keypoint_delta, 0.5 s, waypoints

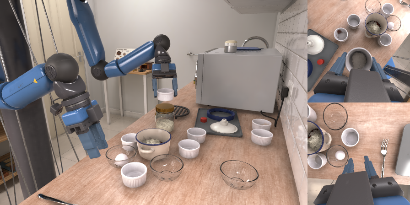R -153 288 492, 31 95 -6, -24 1 -97, 34. L 44 232 824, 5 87 -50, -100 0 -10, 71. Base. Camera 391, -1 31 95, 100 2 0

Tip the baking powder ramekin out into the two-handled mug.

R401508444491505491476504495 L534506381455499553420499466 B500500500
